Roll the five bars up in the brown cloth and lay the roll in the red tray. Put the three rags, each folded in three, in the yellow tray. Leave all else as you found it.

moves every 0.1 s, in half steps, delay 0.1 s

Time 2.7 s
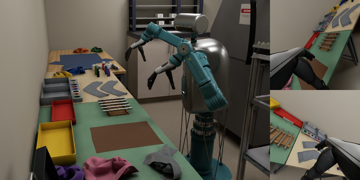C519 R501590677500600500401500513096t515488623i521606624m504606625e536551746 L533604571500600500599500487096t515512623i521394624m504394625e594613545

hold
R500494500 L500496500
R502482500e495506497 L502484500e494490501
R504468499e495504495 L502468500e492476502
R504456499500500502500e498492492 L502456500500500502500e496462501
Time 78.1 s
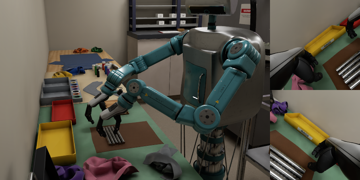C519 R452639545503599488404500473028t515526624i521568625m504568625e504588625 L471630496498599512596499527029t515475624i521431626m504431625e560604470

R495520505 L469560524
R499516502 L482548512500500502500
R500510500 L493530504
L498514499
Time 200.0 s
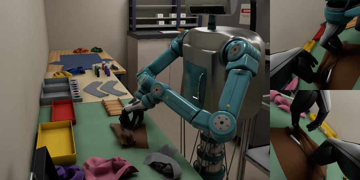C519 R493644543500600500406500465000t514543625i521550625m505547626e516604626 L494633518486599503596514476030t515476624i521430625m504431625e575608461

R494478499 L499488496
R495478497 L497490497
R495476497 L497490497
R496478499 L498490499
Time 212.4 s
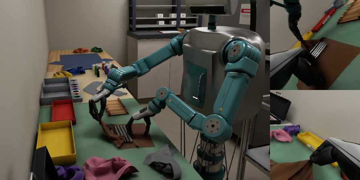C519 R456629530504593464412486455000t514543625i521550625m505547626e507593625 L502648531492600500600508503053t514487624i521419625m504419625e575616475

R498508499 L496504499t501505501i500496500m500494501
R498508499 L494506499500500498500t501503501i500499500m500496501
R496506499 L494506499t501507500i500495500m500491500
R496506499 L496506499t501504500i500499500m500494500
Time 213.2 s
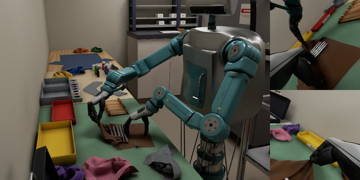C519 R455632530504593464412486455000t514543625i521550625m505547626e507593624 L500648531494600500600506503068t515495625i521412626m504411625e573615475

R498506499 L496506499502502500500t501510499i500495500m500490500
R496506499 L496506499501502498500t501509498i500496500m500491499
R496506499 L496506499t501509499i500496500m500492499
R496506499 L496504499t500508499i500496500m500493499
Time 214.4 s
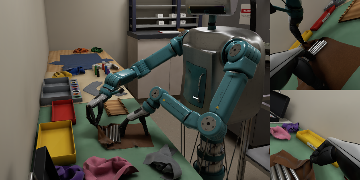C519 R453635529504593464412486454000t514543625i521550625m505547626e508594623 L498649531497600500600503503096t516511623i522401626m504397625e571615476

Lt499495501
Lm500501500
Lt500496501m500501500
Lm500502500
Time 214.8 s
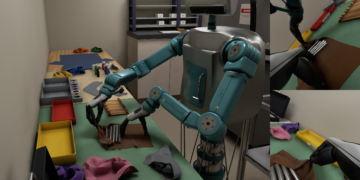C519 R453635529504593464412486454000t514543625i521550625m505547626e508594623 L498649531497600500600503503093t515508624i522401626m504398626e571615476

Lt501496501m500502500
Lt501496500
Lt501497500m500500499
R496504501 L500498502500502500500
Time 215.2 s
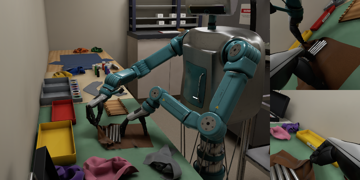C519 R453635529504593464412486454000t514543625i521550625m505547626e508594623 L498649531498600500600502503090t515506624i522401626m504400626e570615476

R493508506 L502490501t500494501i499505500m500503500
R490510509 L504484501500502500500t500497500i500502500
R488512511 L504482501501502498500t500497500m500502500
R490512509 L501488514501502498500t500493500i500503500m500503500
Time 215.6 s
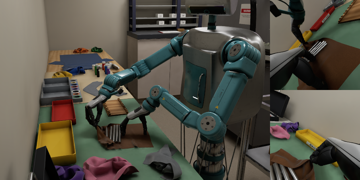C519 R452636530504593464412486454000t514543625i521550625m505547626e508594623 L498647531498600500600502502083t515501625i521404626m504402625e570614476

R490512509 L496494536500502498500t499500500i500501500m499500500
R490512509 L494498551500502500500t500495500i500503500m500503500
R488512511 L494500553500502500500t500501500m500503500e476500537
R490512511 L494500551t500499500i500503500m500505500
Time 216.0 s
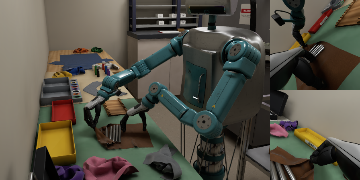C519 R449639532504593463412486454000t514543625i521550625m505547626e508594623 L498645537499600500600501500078t515498625i521406626m504404625e567615481

R490510509 L492500551500502500500t500499500i500499500m500501500
R491508506 L495504540500502502500t500493500i500503500m500501500
L500510518t500499500i500501500m500502500
L500516502499500504500t500497500i500502500
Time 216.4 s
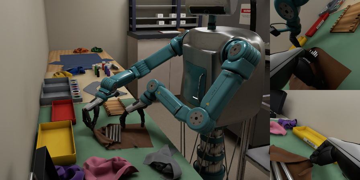C519 R447641534504593464412486454000t514543625i521550625m505547626e508594623 L497646548499600500600501499073t515495625i521407626m504407625e563615489

L500518498499500504500t500504500m500501500
L500514498t500505500i500499500m500499500
L498506500t500504500i500500499m500499500
L498504499502498500500t500505500i500497500m500497500
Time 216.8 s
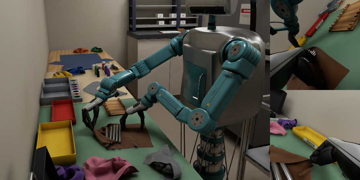C519 R447641534504593464412486454000t514543625i521550625m505547626e508594623 L496648548496600500600504499072t515496625i521409626m504409625e564615489

L498504499500496500500t500504499i500499500m500499500
L498504499500496500500t501507499i500496500m500496500
L496504499t501505499i500499500m500499500
L496502499500498500500t501507500i500496500m500496500
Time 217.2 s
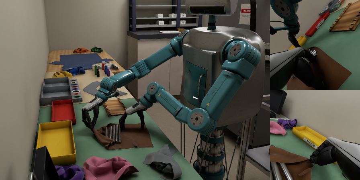C519 R447641534504593464412486454000t514543625i521550625m505547626e508594623 L496649548497600500600503501079t515501624i521406626m504406625e564615489

L495502497500496500500t501504500i500499500m500499500
L495502497t501506499i500496500m500493500
L496502499500498500500t500503499i500499500m500495500
L496502499500498500500t500506499i500495500m500491500
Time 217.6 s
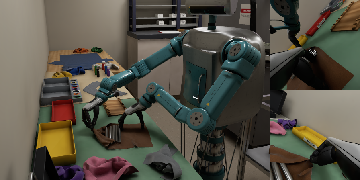C519 R447641534504593464412486454000t514543625i521550625m505547626e508594623 L495649548497600500600503503088t515507624i521403626m504405625e564615490

L495502497500496500500m500492500
L495502497
Lt500501500m499495499
Lt500499500
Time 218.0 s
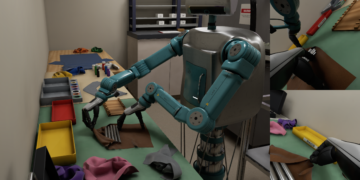C519 R447641534504593464412486454000t514543625i521550625m505547626e508594623 L494649547497600500600503505096t515512623i521398625m505397626e563615491

L500500500t500492502i500501500m499500499
Lt500485504i499506502m500503501
Lt500479504i499510502m500506501
Lt500501500i500499500m500502501
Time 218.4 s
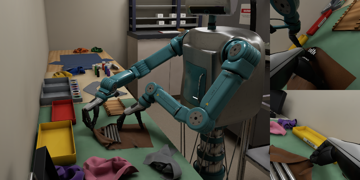C519 R447641534504593464412486454000t514543625i521550625m505547626e508594623 L494649547497600500600503505094t515507624i521400626m504397625e563615491

Lt500507498m500500499
Lt500511497m500498499
Lt500508497i500498499
hold
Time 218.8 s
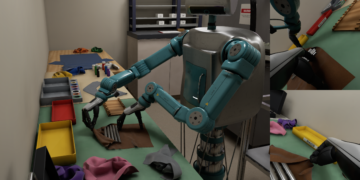C519 R447641534504593464412486454000t514543625i521550625m505547626e508594623 L494649547498600500600502505093t515507624i521400626m504399625e563615491

hold
Lt500501500
Lt500498501i500496498
L500498500t500497501i500495498
L500492500t500496501
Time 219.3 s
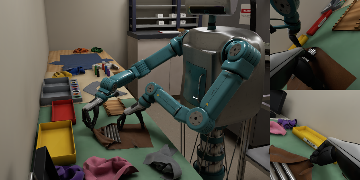C519 R447641534504593464412486454000t514543625i521550625m505547626e508594623 L494649547497600500600503505096t515512623i521403627m504398625e563615491

L502482501t500496501
L504476501t500498501m500501500
L503472497500502502500
L500474492499504504500t500497500i500497499m500504500
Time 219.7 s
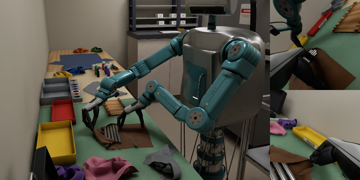C519 R447641534504593464412486454000t514543625i521550625m505547626e508594623 L494646547497600500600503505092t515507624i521402627m504398625e563615491

L495480479500508508500t500497500i500499499
L490488467501512512500t500495500i500499499m500506500
L488496460501514514500t500496500e516490445
L485498456500516516500t500495500i501500498m500506500
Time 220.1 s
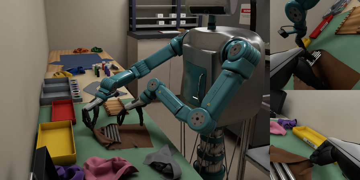C519 R447641534504593464412486454000t514543625i521550625m505547626e508594623 L493641543491600500600509499085t515504624i521404627m504403625e564614485

L485498454500516516500t500496500i501503498
L485500454502516516500t500498500i500494498m500501500
L485500454504516518500t500490500i500499500m500504500
L485500454504518518500t500496500i500503500m500505501
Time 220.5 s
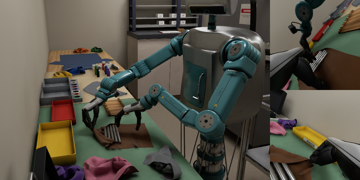C519 R447641534504593464412486454000t514543625i521550625m505547626e508594623 L490641534479598502597521487077t515499625i521405626m504408625e569612473

L484500452504518518500t500496500i500511500m500505500
L484500452504516518500t500497500i500509499m500505500
L485500454504516516500i500509500m500505500
L485500454506516515500t500494500i500511500m500508500
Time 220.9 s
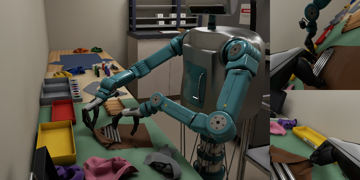C519 R447641534504593464412486454000t514543625i521550625m505547626e508594623 L486641524467594508591534476065t515493625i521412626m504413625e575608462

L484500452506516517500t500491500i500505500m500505500
L484500452506516517500t500490500i500505500m500505500
L484500452508516515500t500492500i500505500m500505500
L482500453508516515500i500509500m500508500
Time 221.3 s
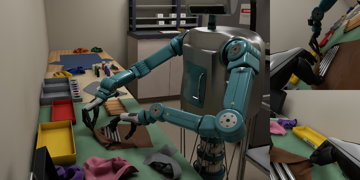C519 R447641534504593464412486454000t514543625i521550625m505547626e508594623 L482640514458589517583545467049t515484625i521420626m504420625e580603453

L482500453508518517500t500497500i500506500m500505500
L486498458508516515500t500496500i500506500m500505500
L492498473504508509500t500496500i500503500m500504500
Lt500496499i500504499m500502499
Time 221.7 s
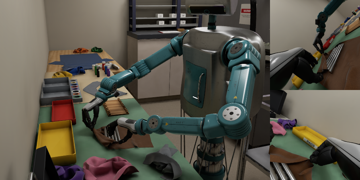C519 R447641534504593464412486454000t514543625i521550625m505547626e508594623 L478640505451583527573556460036t515479625i521429626m504428625e579595447

Lt501491498i500507498m500504499
Lt500499500i500499500m500501500
Li500498501m500500501
hold
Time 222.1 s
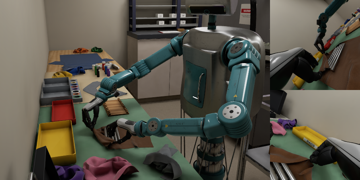C519 R447641534504593464412486454000t514543625i521550625m505547626e508594623 L478640503450582528571557460024t516472624i521434624m504432625e579594446

Li500499500
hold
hold
hold
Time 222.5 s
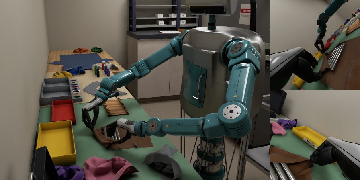C519 R447641534504593464412486454000t514543625i521550625m505547626e508594623 L478640504450582528571557460029t515475624i521431625m504431626e579594446

hold
hold
hold
L496506501502510501500
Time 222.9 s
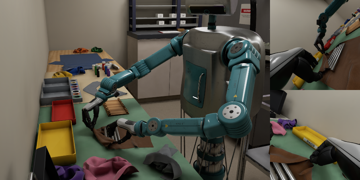C519 R447641534504593464412486454000t514543625i521550625m505547626e508594623 L478640504450582528571557460029t515475624i521431625m504431626e579594446

L492514502503520503500
L489516498503524503500
L490516500503524503500
L489514498503522503500
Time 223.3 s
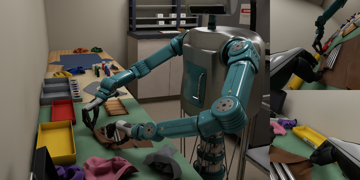C519 R447641534504593464412486454000t514543625i521550625m505547626e508594623 L477642504452580535565560453029t515475624i521431625m504431626e572588446

L490514500502522501500
L489508507
L486504512500504500500
L487502515
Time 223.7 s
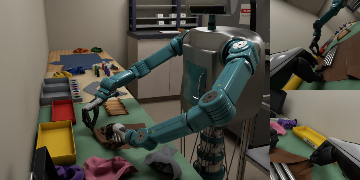C519 R447641534504593464412486454000t514543625i521550625m505547626e508594623 L475645505456579543557562445029t515475624i521431625m504431626e564584449

L485498514
L486494512
L492492508
L493488506
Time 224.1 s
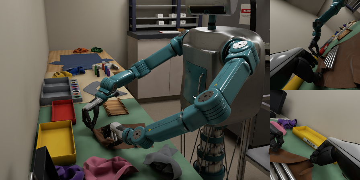C519 R447641534504593464412486454000t514543625i521550625m505547626e508594623 L472644508456579543557562445029t515475624i521431625m504431626e561584451

L494488508
L492492510
L492496510
L493498506
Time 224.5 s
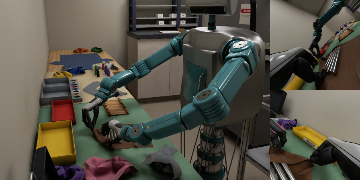C519 R447641534504593464412486454000t514543625i521550625m505547626e508594623 L470642509456579543557561445029t515475624i521431625m504431626e560583451

hold
hold
hold
hold
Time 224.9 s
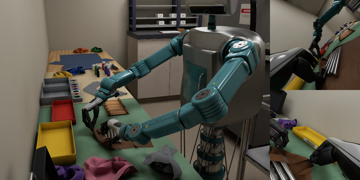C519 R447641534504593464412486454000t514543625i521550625m505547626e508594623 L469642510456579543557561445029t515475624i521431625m504431626e559583452

hold
hold
L499502504492506492500
L498504507484512483500m500501500
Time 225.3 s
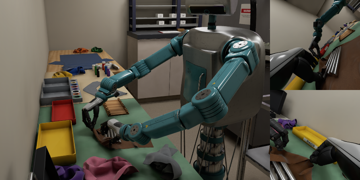C519 R447641534504593464412486454000t514543625i521550625m505547626e508594623 L469642510456579543557562445029t515475624i521431625m504431626e559583452

L496502507479512480500
L498504507479512480500i500501500
L498504507479512482500
L498504507477512483500t500501500i500499500
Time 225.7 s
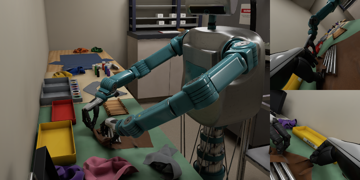C519 R447641534504593464412486454000t514543625i521550625m505547626e508594623 L469643511470589535558546433028t515474624i521431625m504432626e550572455

L497504505477512483500t500501500i500501500
L497504505477512483500t500501500i500501500m500501500
L499504504478512485500
L499504506478510485500i500499500e468470547
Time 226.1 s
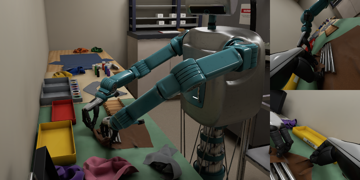C519 R447641534504593464412486454000t514543625i521550625m505547626e508594623 L469644512484596522556527422026t515473624i521432625m504432626e541560463

L498504507478510485500i500501500
L499504506478510487500e477484542
L499502504486506491500i500501500m500501500
L500500500495502497500t500496499i500502499m500502499
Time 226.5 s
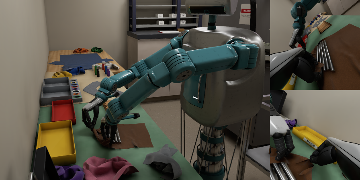C519 R447641534504593464412486454000t514543625i521550625m505547626e508594623 L470645513496600506552508415026t515474624i521433625m504433625e535555473

L500498500t500493499i500504499m500503499
hold
Li500502500
Lt500499500m500501500
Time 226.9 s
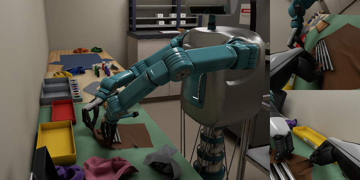C519 R447641534504593464412486454000t514543625i521550625m505547626e508594623 L470645513497600504551505414018t515469623i521436624m504435625e535555474

Lt500501500
Lt500498500i500502500m500502500
Lt501493498i500505499m500503499
Lt501491498i500506499m500504499
Lt501492498i500505499m500504499
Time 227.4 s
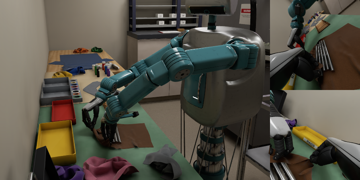C519 R447641534504593464412486454000t514543625i521550625m505547626e508594623 L470645513497600504551505414010t516464622i521440624m504438624e535555474

hold
Lt500497499i500502499m500502500
Lt500498499i500502499m500502500
Lt500498500
Li500502500
R500504500 L501496498t500498500m500501500
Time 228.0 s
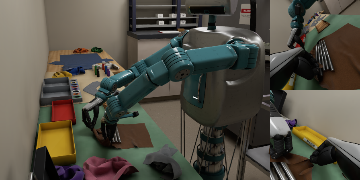C519 R447641534504593464412486454000t514543625i521550625m505547626e508594623 L470645513497600504551505414000t517458621i521444623m504442623e535555474

R498510500 L502488493t500497499i500503500m500502500
R498514499 L502480489
R498516499 L504478489i500503499m500502500e508488482
R498512499t502512495i499491496m500496497 L503482485504500501500t500496499i499504499e514500472
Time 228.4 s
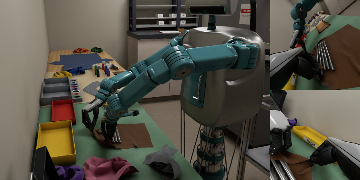C519 R447643534504593464412486455000t514543625i521550625m505547626e508594622 L470643511497600504551505414000t516458621i521444624m504444624e535553473

Rt502504498i500501500m499503499 L501488477512500505500e521518460
Rt501499499i500502499m500506500 L500490473517500510500m500501500e526530453
R500500500t501490500i501510500m500512500 L497490472519500512500t500496499i500504499e530538454
Rt501482500i501518500m500517502 L499494478514500509500t501495499m500502500e525532465
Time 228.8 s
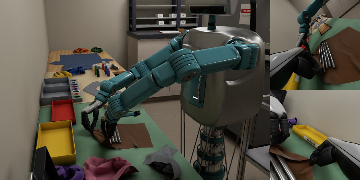C519 R447644534504593464412486454000t514544624i521552626m504550625e508595622 L470640507493599511551513415000t516457622i520445624m504445624e540555465

Rt501486501i500513500m500512500 L499498488i500505499e512520483
Ri500506500 Li500505498e503506495
Rt500498500 Lt501494498i500506498m500502499
L500500500
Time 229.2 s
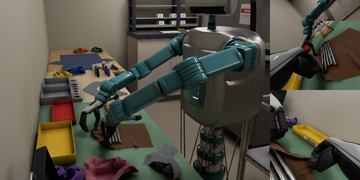C519 R447644534504593464412486454022t515528624i521566625m504565626e508595622 L470639505489598518550521416000t516456622i521447624m504446624e543559460

hold
hold
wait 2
R500498500
R500494500t500498500i500502500m500502500
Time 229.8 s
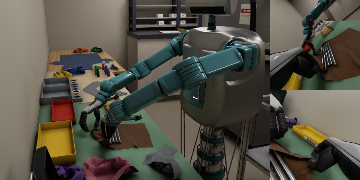C519 R447644534504593464412486454022t515528624i521565625m504565625e508595622 L470639505489598518550521416000t516456622i521447624m504447624e543559460

R500484500
R500476500t500497500i500503500m500503500
R502470501502500500500
R507470504504498501500i500502500m500502500
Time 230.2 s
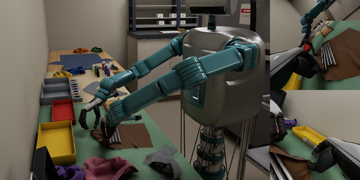C519 R447640534504593464412486455027t515526624i521568625m504568625e508594622 L470639505489598518550521416000t516456622i521447624m504447624e543559460

R516476508511498502500e491484514
R524482513517496504500
R530484515522496505500
R531488517521496503500
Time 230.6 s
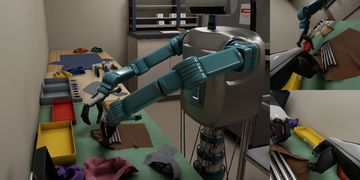C519 R450636536502596473413488451029t515525624i521569625m504569625e506591625 L470639505489598518550521416000t516456622i521447624m504447624e543559460

R519492510513498501500
R507498502
R502500500502500500500
hold
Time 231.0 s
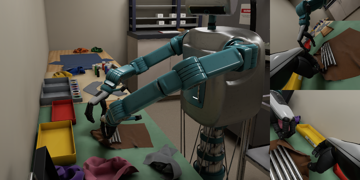C519 R454634539501598480414491450029t515525624i521569625m504569625e505590627 L470639505490598518550521416000t516456622i521447624m504447624e543559460

R500500500
R500500500500498500500
R500502500500496500500
R500502498502492501500
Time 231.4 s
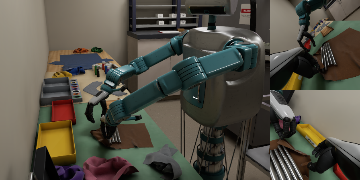C519 R454634539501598481414491449029t515525624i521569625m504569625e505590627 L470639505489598518550521416000t516456622i521447624m504447624e543559460

R500504498502484501500
R499506496505476503500
R500512498507470502500i500499500m500499500
R501512496507466502500
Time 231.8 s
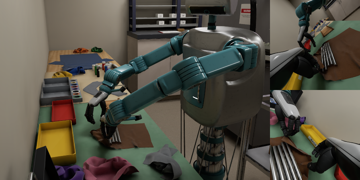C519 R454636538502599484422492437029t515525624i521569625m504569625e505588627 L470639505489598518550521416000t516456622i521447624m504447624e543559460

R501510494507464504500t500504500i500497500
R501510494505464505500t500501500i500499500m500499500
R501508496505464505500t500502500i500498500m500498500
R501510496506464507500t500499500i500499500m500499500
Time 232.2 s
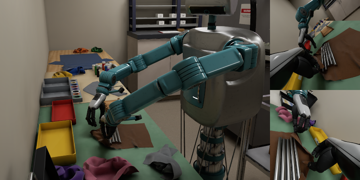C519 R454638537503599490442493419026t515527624i521567625m504568625e503586624 L470639505489598518550521416000t516456622i521447624m504447624e543559460

R501510496506464507500i500501500
R501512496504466507500i500501500
R500514498503470505500
R500516498503476505500t500499500
